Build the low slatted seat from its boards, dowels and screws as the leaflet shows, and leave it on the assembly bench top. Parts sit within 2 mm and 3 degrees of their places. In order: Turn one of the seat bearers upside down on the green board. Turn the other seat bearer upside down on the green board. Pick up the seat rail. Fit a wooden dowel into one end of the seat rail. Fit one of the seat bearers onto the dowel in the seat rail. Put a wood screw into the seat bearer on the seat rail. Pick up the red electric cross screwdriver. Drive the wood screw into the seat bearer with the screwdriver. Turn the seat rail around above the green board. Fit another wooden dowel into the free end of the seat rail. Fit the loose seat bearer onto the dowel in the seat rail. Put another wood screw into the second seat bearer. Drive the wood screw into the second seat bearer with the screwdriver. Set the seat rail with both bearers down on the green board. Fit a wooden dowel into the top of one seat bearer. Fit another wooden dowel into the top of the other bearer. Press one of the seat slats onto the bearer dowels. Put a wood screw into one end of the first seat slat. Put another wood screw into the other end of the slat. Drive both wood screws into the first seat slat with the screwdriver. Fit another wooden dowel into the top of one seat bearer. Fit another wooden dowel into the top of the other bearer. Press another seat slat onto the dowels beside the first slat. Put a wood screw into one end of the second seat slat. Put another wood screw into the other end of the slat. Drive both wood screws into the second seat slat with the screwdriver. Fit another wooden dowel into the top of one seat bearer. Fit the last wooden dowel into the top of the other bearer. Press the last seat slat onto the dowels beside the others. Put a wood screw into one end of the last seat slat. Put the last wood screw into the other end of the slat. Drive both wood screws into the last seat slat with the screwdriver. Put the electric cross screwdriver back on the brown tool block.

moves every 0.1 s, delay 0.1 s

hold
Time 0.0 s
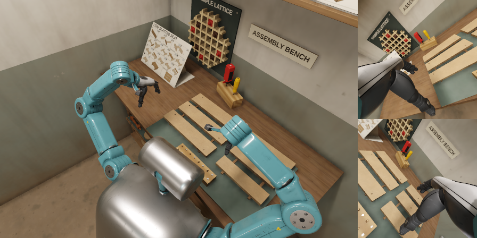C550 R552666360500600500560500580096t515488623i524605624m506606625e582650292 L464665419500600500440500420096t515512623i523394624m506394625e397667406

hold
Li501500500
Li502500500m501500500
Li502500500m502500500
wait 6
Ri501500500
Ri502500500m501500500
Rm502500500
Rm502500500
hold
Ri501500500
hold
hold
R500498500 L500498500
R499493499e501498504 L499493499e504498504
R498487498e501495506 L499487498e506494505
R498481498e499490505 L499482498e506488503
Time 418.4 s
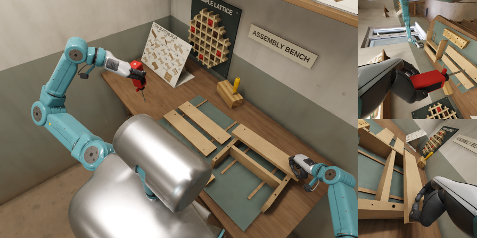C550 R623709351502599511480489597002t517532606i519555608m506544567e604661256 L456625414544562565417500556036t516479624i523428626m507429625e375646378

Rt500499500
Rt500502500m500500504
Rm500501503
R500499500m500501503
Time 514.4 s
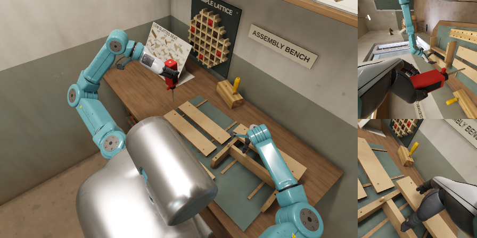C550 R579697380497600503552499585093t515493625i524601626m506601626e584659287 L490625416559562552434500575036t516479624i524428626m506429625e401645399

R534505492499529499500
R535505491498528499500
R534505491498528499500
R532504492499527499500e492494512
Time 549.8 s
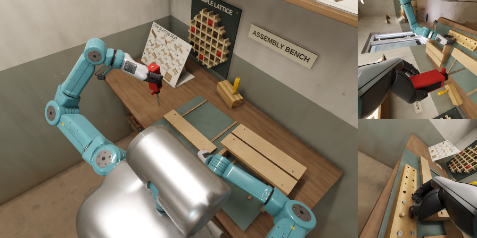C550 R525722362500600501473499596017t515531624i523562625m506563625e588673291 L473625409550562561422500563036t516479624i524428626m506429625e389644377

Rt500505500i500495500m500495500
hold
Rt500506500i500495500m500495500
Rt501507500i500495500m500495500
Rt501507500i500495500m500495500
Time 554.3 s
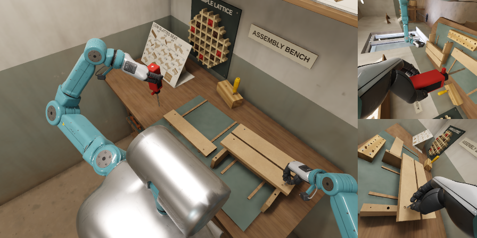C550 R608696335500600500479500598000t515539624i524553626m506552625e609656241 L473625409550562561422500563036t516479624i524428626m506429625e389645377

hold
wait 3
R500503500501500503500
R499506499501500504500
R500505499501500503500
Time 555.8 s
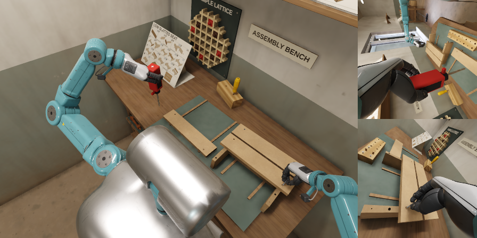C550 R607698335496600501480498598000t515539624i524553626m506552625e609658240 L473625409550562561422500563036t516479624i524428626m506429625e389645377

hold
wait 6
R500500500
R500501500
R500503500
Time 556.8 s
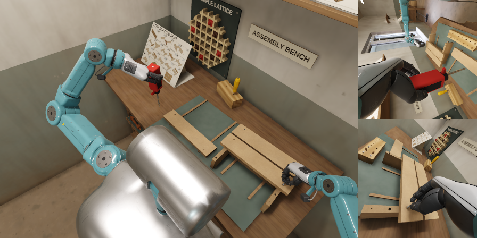C550 R607698335496600501479498598000t515539624i524553626m506552625e609658240 L473625409550562561422500563036t516479624i524428626m506429625e389645377

R500505500
R500505500
R500505500
R500506500
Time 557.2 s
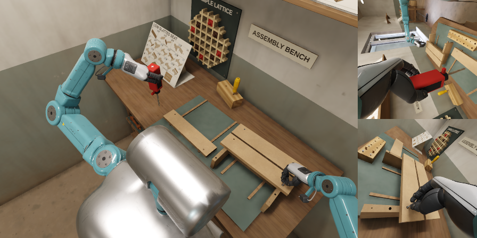C550 R607700335496600501480498598000t515539624i524553626m506552625e609658240 L473625409550562561422500563036t516479624i524428626m506429625e389645377

R500506499
R500505499
R501504500
hold
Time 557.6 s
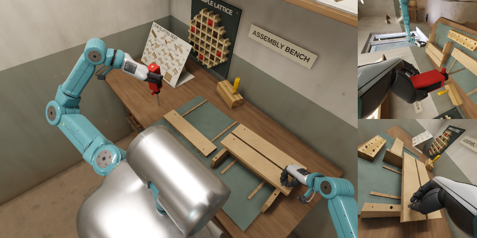C550 R607702335496600501480498598000t515539624i524553626m506552625e609659240 L473625409550562561422500563036t516479624i524428626m506429625e389645377

R500501500
hold
hold
hold
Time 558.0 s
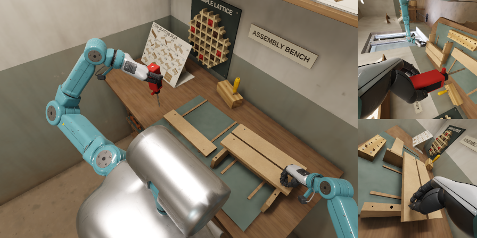C550 R607703335496600501479498598000t515539624i524553626m506552625e609660240 L473625409550562561422500563036t516479624i524428626m506429625e389645377

Rt501502499i499499499m500500499
Rt501498500i500503500m500504500
Rt500493500i500508500m500509500
Rt500492500i500509500m500509500
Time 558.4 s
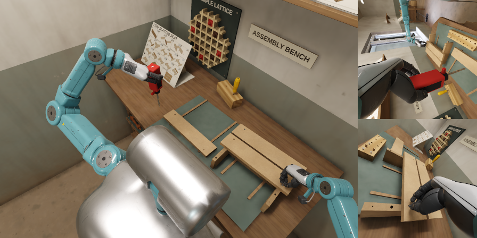C550 R607703335496600501479498598002t515538624i524555625m506555625e609660240 L473625409550562561422500563036t516479624i524428626m506429625e389645377

hold
hold
hold
hold
R500499500
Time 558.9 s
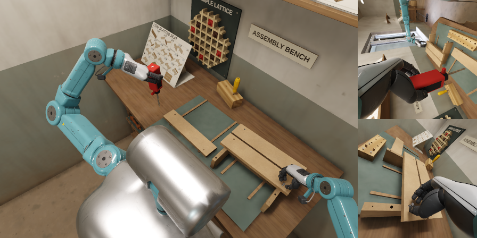C550 R607703335496600501480498598017t515531624i524563625m506563625e609660240 L473625409550562561422500563036t516479624i524428626m506429625e389645377

hold
R500497500
R500493500
R500487500
R500481499
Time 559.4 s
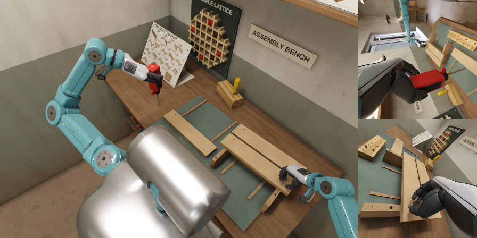C550 R607702335496600501480498598017t515531624i524563625m506563625e609659240 L473625409550562561422500563036t516479624i524428626m506429625e389645377

R493479501
R480480505
R465483509500499500500e501490510
R454485512500498499500
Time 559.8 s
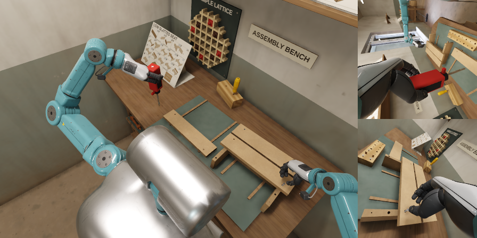C550 R604694336496600502480498598017t515531624i524563625m506563625e609656241 L474625409550562561422500563036t516479624i524428626m506429625e389645377

R446488514
R441494515499499500500
R439498516499499500500
R438502516
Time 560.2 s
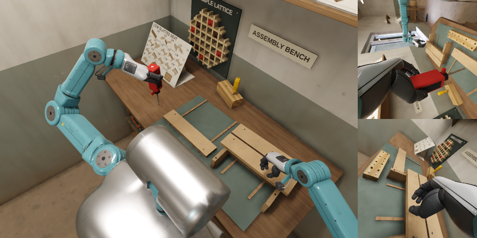C550 R582689341497600501478499597017t515531624i524563625m506563625e609654249 L473625409549562561422500563036t516479624i524428626m506429625e389644377

R438507516500499499500e494501540
R439510516e490502544
R440513516500498500500e485506546
R440517515e481510546
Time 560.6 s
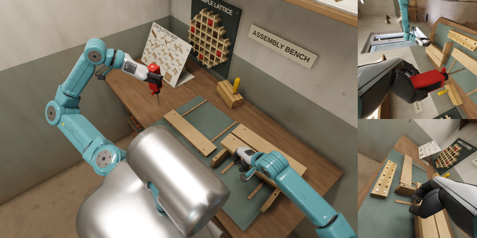C550 R557691348499600500476499597017t515531624i524563625m506563625e606654267 L473625409549562561422500563036t516479624i524428626m506429625e389645377

R442521514500499500500
R446525513500499499500
R452527513
R460529510501499500500
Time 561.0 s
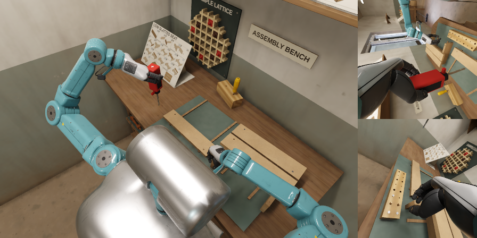C550 R532700354499600500475500597017t515531624i524563625m506563625e597659286 L473625409549562561422500563036t516479624i524428626m506429625e389644377

R472529507501499500500
R485530504500499500500
R494523501
R499512499
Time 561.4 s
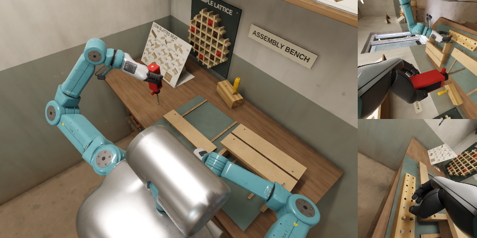C550 R520712357500600500473500596017t515531624i524563625m506563625e588667294 L473625409549562561422500563036t516479624i524428626m506429625e389644377

hold
R500500500
hold
hold
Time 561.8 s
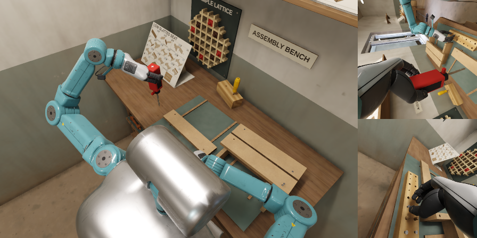C550 R520715357500600500473500596017t515531624i524563625m506563625e588669294 L473625409550562561422500563036t516479624i524428626m506429625e389644377

hold
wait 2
R501510500
R501519500e499507497
R501520500
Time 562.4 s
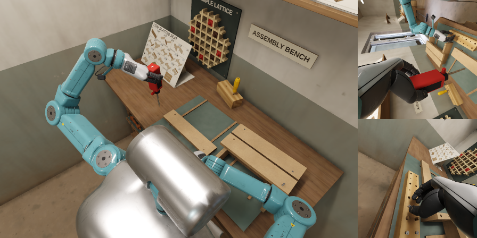C550 R520718357500600500473500596017t515531624i524563625m506563625e588670293 L473625409550562561422500563036t516479624i524428626m506429625e389644377

R500514500
R500508499
R500503500
hold
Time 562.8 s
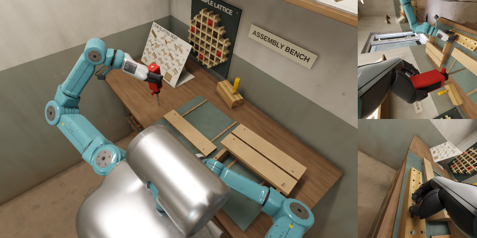C550 R520722357500600500473500596017t515531624i524563625m506563625e587673292 L473625409550562561422500563036t516479624i524428626m506429625e389644377

R500501500
hold
Rt500505500i500495500m500496500
hold
Rt500506500i500495500m500496500
Rt500506500i500495500m500496500
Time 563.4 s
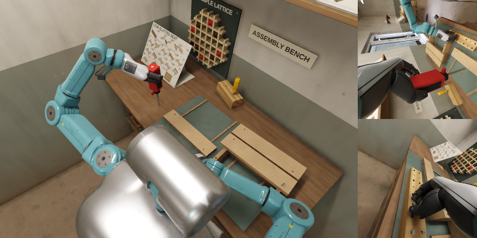C550 R520722357500600500473500596012t515533625i524560625m506560625e587673292 L473625409550562561422500563036t516479624i524428626m506429625e389644377

Rt500506500i500495500m500496501
Rt500507499i500494500m500496500
Rt500508499i500495500m500495500
Rt501505498i499498499m500498499
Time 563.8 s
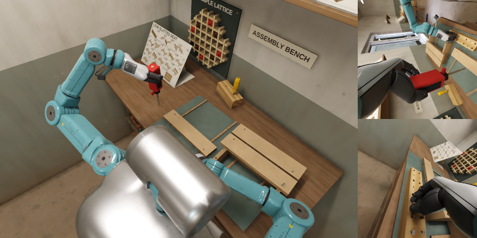C550 R520722357500600500473500596002t515537625i524554626m506555626e587673292 L473625409550562561422500563036t516479624i524428626m506429625e389644377

Rt501505498
hold
Rt500504499
hold
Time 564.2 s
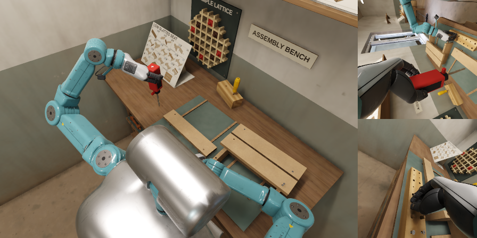C550 R520722357500600500473500596000t515539624i524553625m506554625e587673292 L473625409550562561422500563036t516479624i524428626m506429625e389644377

hold
R500500500
R500498500
R500495501
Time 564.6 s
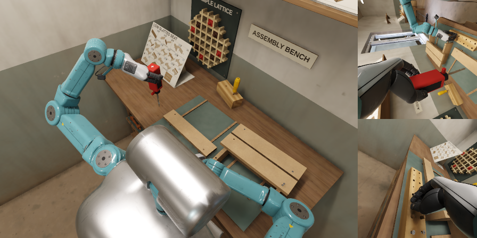C550 R520722357500600500473500596000t515540624i524553625m506554625e587673292 L473625409550562561422500563036t516479624i524428626m506429625e389644377

R500493500
R500491500
R500489500
R500488500
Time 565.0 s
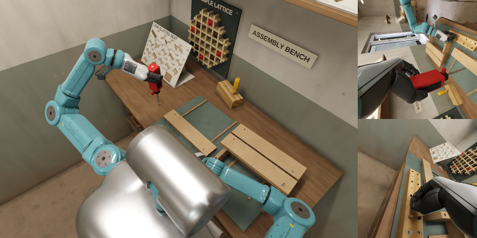C550 R520719358500600500473500596000t515540624i524553625m506554625e587672293 L473625409550562561422500563036t516479624i524428626m506429625e389644377

R500486500
R500485500
R500484500
R503478502
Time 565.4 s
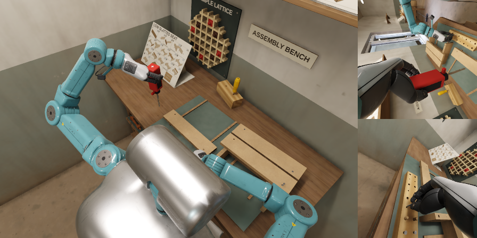C550 R520714358500600500473500596000t515540624i524553625m506554625e588669294 L473625409550562561422500563036t516479624i524428626m506429625e389644377

R509472506
R519469514500501500500
R528469522500502500500e508476499
R536470528
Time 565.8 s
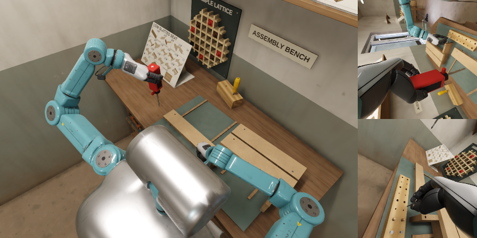C550 R525702362500600500474500597000t515540624i524553625m506554625e590662294 L473625409550562561422500563036t516479624i524428626m506429625e389644377

R541473531500502500500
R544477533
R545481534501502500500
R544486533
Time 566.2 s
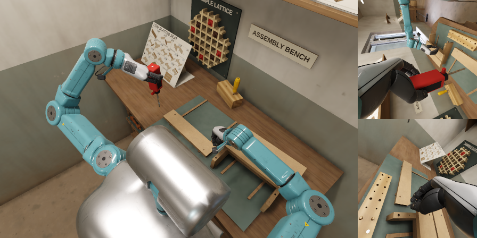C550 R542691375499600500476500597000t515540624i524553625m506554625e592654294 L473625409550562561422500563036t516479624i524428626m506429625e389645377

R543491532501502499500
R539497529500502499500
R533503525
R525510519501501500500e492501508
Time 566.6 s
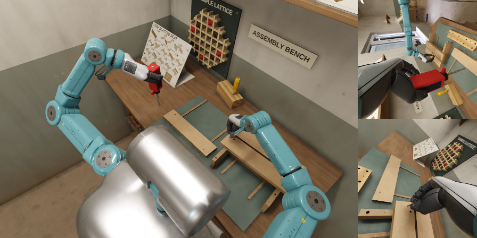C550 R559688388500600500478500598000t515540624i524553625m506554625e589652297 L473625409549562561422500563036t516479624i524428626m506429625e389645377

R518516513501502500500
R510517507
R503516503
R500509501
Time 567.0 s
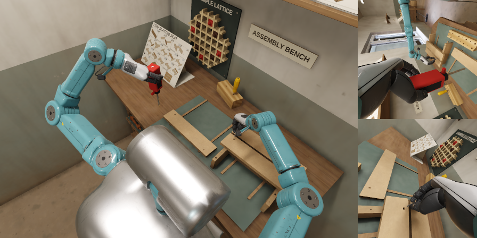C550 R566694393499600500480500598000t515540624i524553625m506554625e586654299 L473625409549562561422500563036t516479624i524428626m506429625e389644377

hold
R500500499
hold
hold
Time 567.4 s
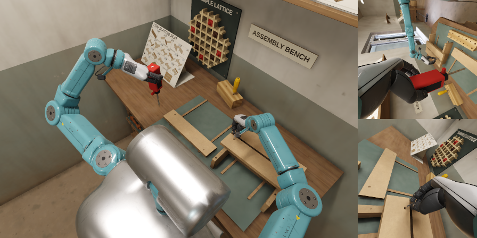C550 R566696393500600500480500598000t515540624i524553625m506554625e586655299 L473625409550562561422500563036t516479624i524428626m506429625e389644377

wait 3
R500504499
R501508498
R501507498
hold
